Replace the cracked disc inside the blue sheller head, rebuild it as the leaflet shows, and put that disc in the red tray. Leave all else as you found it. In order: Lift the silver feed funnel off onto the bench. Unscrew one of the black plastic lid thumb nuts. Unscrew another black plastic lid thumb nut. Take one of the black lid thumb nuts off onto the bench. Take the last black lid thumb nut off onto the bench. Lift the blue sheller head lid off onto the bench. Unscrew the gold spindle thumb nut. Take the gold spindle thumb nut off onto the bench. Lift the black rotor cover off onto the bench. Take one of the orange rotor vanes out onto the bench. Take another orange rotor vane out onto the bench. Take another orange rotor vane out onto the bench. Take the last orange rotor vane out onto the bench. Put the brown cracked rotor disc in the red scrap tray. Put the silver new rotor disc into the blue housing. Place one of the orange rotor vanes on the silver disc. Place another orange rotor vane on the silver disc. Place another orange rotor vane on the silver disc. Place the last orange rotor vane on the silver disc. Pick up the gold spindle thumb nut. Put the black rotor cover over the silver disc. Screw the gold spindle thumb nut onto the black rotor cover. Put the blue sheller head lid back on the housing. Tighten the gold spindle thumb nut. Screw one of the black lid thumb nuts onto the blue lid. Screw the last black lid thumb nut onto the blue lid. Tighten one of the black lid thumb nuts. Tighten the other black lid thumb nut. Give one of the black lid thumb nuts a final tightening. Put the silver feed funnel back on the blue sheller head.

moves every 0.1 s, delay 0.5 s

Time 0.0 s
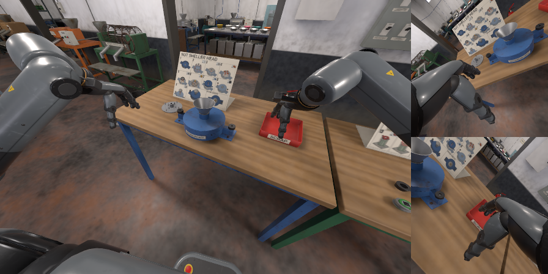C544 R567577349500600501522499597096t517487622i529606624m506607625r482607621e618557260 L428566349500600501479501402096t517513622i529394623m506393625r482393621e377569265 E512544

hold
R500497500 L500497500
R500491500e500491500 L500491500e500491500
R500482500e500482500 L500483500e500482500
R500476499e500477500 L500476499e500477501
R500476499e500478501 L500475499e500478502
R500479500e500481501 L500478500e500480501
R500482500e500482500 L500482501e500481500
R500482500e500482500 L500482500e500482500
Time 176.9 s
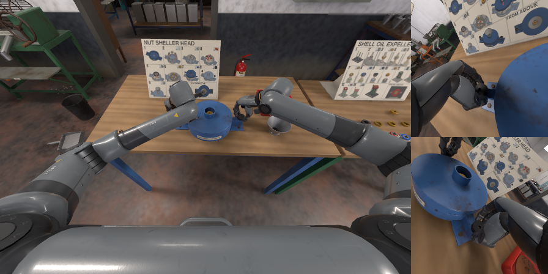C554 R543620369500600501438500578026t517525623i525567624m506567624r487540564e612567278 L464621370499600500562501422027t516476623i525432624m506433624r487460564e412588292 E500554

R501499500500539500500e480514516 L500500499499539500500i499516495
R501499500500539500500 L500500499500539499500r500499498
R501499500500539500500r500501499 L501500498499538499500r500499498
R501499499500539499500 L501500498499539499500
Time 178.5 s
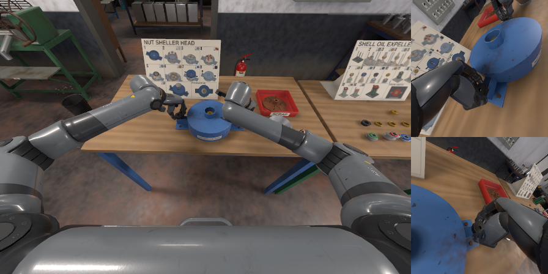C554 R543620369501600501571499571026t514525623i525566625m506568625r486543556e592585289 L464621371499600501429500430026t516475624i525432625m506434624r487458556e391571284 E500554

R504472496507489499500t503495500r500499505e520487492 L500500500501451500500t500506500m500491499r500501505
R510473493510485499500t503497500r500499505 L501499501501450501500m500492499r500500506
R517477490511485499500r500499505 L501499501501451501500t501501500m500498500r500501506
R522482488511485499500t501500500r500499505 L501498501501462501500m500501500r500501505
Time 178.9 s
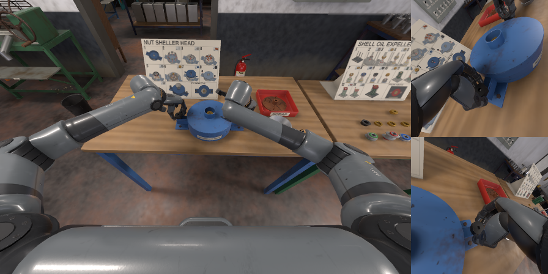C554 R543618369501600501571499570032t513522623i526570625m506570625r486543556e592585289 L464621371499600500433499425031t516478624i526430625m506431625r487458556e391572284 E500554

R524485486511485499500t501500500r500499504 L501499500501481501500
R525489485511485499500
R527492484511485499500 Lm500501500r500500501
R528495484511485499500e531465446
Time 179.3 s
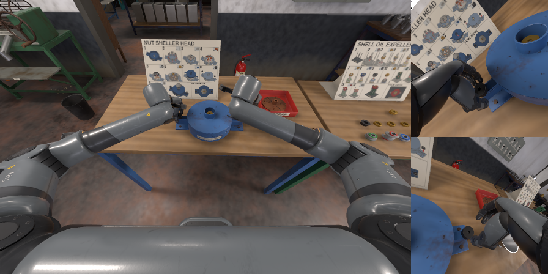C554 R546608367501599510561491578043t515517623i526576625m506576625r487542561e600580286 L464621370499600499496499400045t516484624i526423625m506421624r487459561e397580285 E500554

R529497484511485499500
R527499485511485499500
R524501487510487499500e510456460
R521502488509488499500e504462468 Le499498501
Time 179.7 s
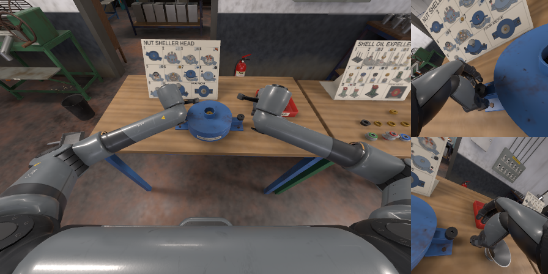C554 R555601362499596527542476588043t516517623i526577625m506576625r487540566e615574268 L464621370499600500530500405045t517484624i526423625m506422624r487460566e403584288 E500554

R520504489508487500500e501483467
R521506488508487500500e500513463
R524508487508488500500e496539455 L500501499
R528508486510487499500
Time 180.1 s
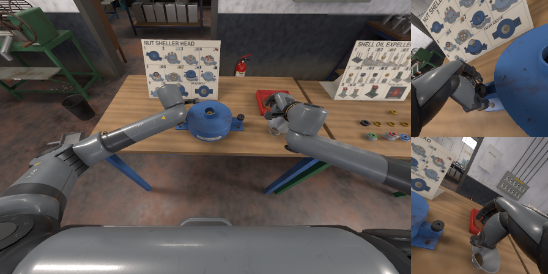C554 R567599356493590542521460589043t517517623i526577625m506576625r487540566e626557246 L464621370499600500530500405045t517484624i526423625m506423624r487460567e403584288 E500554

R530510486511486499500
R529514486511485499500
R527517487511485499500
R524520488511485499500
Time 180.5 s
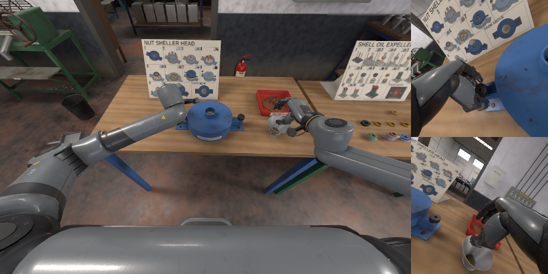C554 R576599351486585551502448586043t517517623i526577625m506576625r487540566e627549231 L465621370499600500530500405045t517484624i526423625m506423624r487460567e403584289 E500554

R520521490511485500500
R515521493510486500500
R509517496507490500500
R504509498503495500500
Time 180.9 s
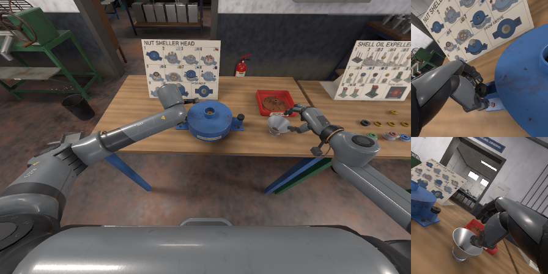C554 R588604345476577560484436575043t517517623i526577625m506576625r487540566e618576212 L464621371499600500530501405045t517484624i526423625m506423624r487460567e403584289 E500554

hold
R499499500500500500500
hold
hold
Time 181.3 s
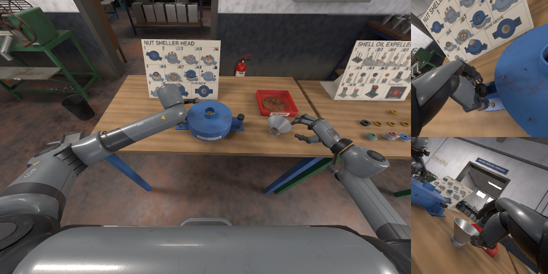C554 R597612340464567564468426559043t517517623i526577625m506576625r487540566e607593211 L464621370499600500530501405045t517484624i526423625m506423624r487460567e403584288 E500554

hold
hold
hold
R499499500 L499499500
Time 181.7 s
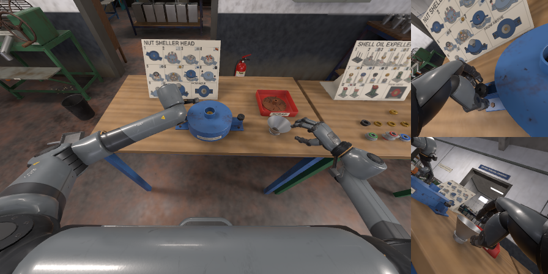C554 R597615340461565565465424555043t517517623i526577625m506576625r487540566e606595213 L464621370499600500530501405045t517484624i526423625m506423624r487460567e403584289 E500554

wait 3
R494507507t500504500i500495499m500494499 Lt500495500i500505500m500504500
R488515514500500501500t500505500i499494499 Lt500490500i499511500m500510500
R488519516m500494500 L500501500t500488500i499512500m500512500
R490518512t500504500i500496500m500495500 Lt500488500i499513500m500512500
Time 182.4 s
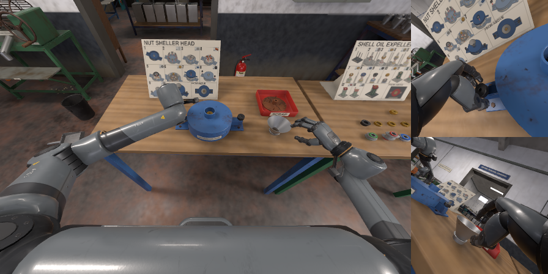C554 R597614340461565565465424555043t517517623i526577625m506576625r487540566e606595213 L464621370499600500530501405045t517484624i526423625m506423624r487460567e402583288 E500554

R494512506t500503500i500497500m500495500 Lt500496499i500504499m500501500
Rt500504500i500497501m500495500 L500501499500502500500t501485495i499508497m500504497r500500498
R500500500t500504500i500497500m500495500 L500501498499515500500t503474491i499513495m500509495r500500497
Rt500504500i500496500m500495500 L500501499499529500500i499514496
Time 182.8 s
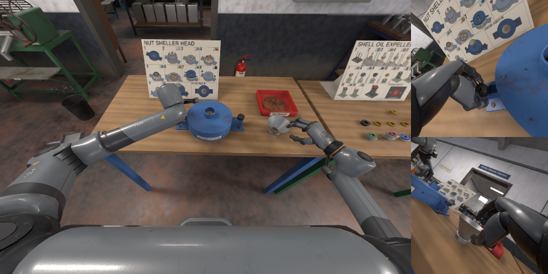C554 R594618344460565565466424555035t517521623i526572624m506571624r487540566e605597216 L464621371499600500530501405032t517478624i526429625m506429624r487460567e402583289 E500554

Rt500504500i500495500m500495500 L499500499500535499500t502482495i499512497m500508497r500500497
Rt500504500m500495500 L499500499500536499500t502480494i499513497m500509497r500500497e479483490
Rt500504500i500495500m500495500 L500500499499537500500t502477493i499515496m500511496r500500497
Rt500504500i500495500m500495500 L500500499499537500500t502474491i499517495m500512495r500500497
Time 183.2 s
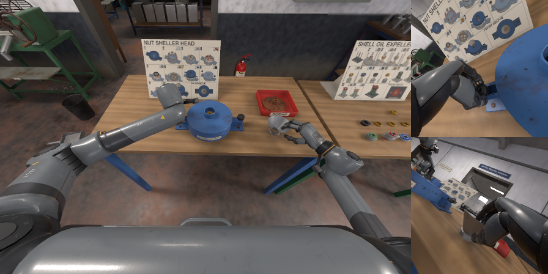C554 R592623346460565565466424555026t517524623i525568625m506565625r487540566e604600219 L464621370498600500526501404028t517475624i526431625m506432624r487460566e402583288 E500554

Rt500504500i500495500m500495500 L500500498499537499500r500500497
Rt500504500i500495500m500495500 L500500498499533499500
Rt500504500i499495500m500496500 L500499498500521499500r500499498
Rt500505500i499494500m500500499
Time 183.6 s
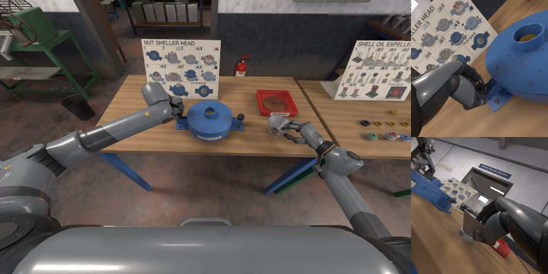C554 R592623346460565565466424555016t517529623i525563625m506559625r487540566e604600219 L464621371498600500475500403027t517474623i526430625m506432624r487460562e394578284 E500554

Rt500505500i500495500
Rt501509497i500496498m500493497r500500499 Lr500499499
Rt502518492i499492495m500487494r500500497
R500498499t503525488i499488493m500484492
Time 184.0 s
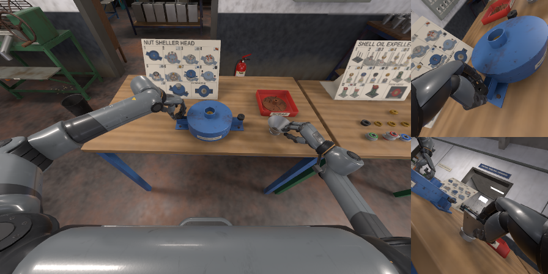C554 R592623346460565565466424555005t517534624i524557625m506554625r487540566e604600219 L464621371499600501431500427026t516474623i526431625m506432624r487460559e390571284 E500554

R500494499m500487493r500500497
R500489499t503524489i499487494r500500497
R500482499
R500477499m500487493r500500497
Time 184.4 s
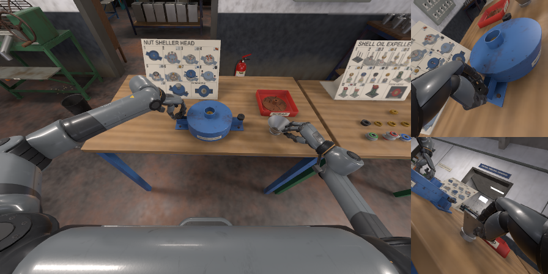C554 R592623346460565565466424555000t517537623i524553625m506553624r487540566e604600219 L464621370499600501429500429026t516474623i526431625m506432624r487458557e390570284 E500554

R499479499
R500484499r500501497 Lt504475491r500499499
R500491499501500501500
hold
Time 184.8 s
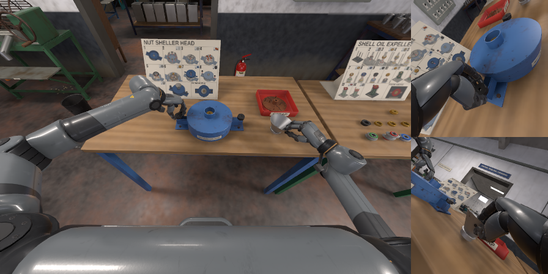C554 R592620346460565565466424556000t517539622i524553624m506551624r487540562e605599218 L464621370499600501429500429026t516474623i526431625m506432624r487458557e390570284 E500554

Ri499487495r500501499
hold
hold
hold
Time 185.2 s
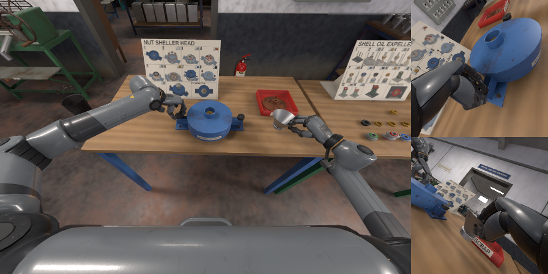C554 R592612346460565565466424556000t517538622i524553624m506551624r487541558e608595217 L464621370499600501429500429026t516474623i526430625m506432624r486457556e390570284 E500554

R500499498
hold
hold
hold
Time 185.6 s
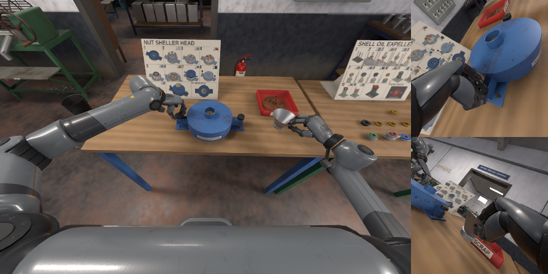C554 R592612346460565565466424555000t517538623i524553624m506550624r487542557e608596217 L464621370499600501429500429026t516474623i526430625m506432624r486457556e390570284 E500554

Lt502487497i499509498m500507498
L500498498t500499500i500501500m500501500
L500499498499500501500t500501500i500499500m500499500
L500500498499498501500t500501500i500499500m500499500
L500500499500485500500t500502500i500499500m500498500
L500500499500470500500t500503500i500498500m500498500
L500500499500464500500t500508500i501493500m500493500r500502504
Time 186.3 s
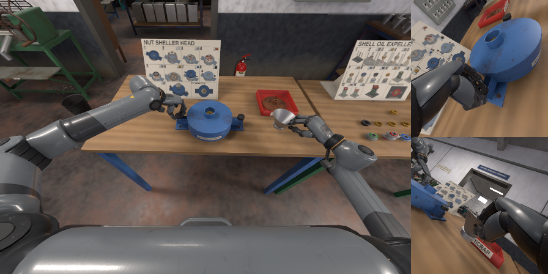C554 R592612346460564565466424555000t517538623i524553624m506550624r487542557e607596217 L464621370499600501429500429027t516474623i526430625m506431624r486457556e390570284 E500554

L500500500501463500500i501493499m500493500r500503506
L500500501501462500500t501505500i500497499m500496500r500502508
L500500500500465501500
L501500500500478501500m500501500r500500504
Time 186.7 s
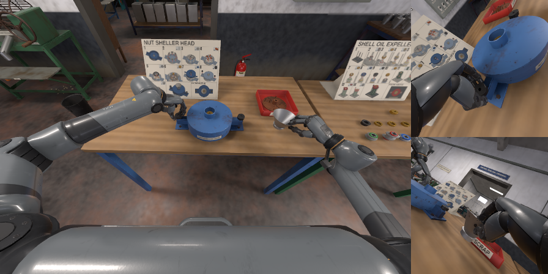C554 R592612346460564565466424555000t517538623i524553624m506550624r487542557e607596217 L464621370499600500441499420032t516476623i526427625m506428625r486457556e390571284 E500554

Li500501500r500500503
hold
hold
Lt500494500i500505500m500506500
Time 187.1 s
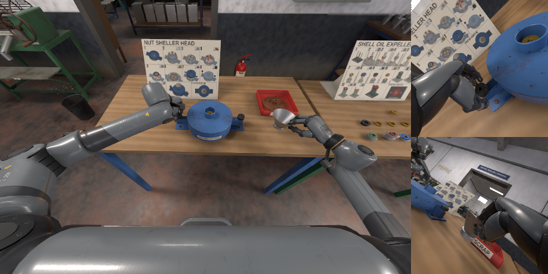C554 R592611346460564565466424555000t517538623i524553624m506550624r487542557e608596217 L464621370500600500492500400045t517483623i526422624m506422625r487460563e394578284 E500554

Lt500489500i499510500m500511500
Lt500489500i499511500m500512500
Lt500490500i499511500m500512500
Lt500498500i500502500m500502499
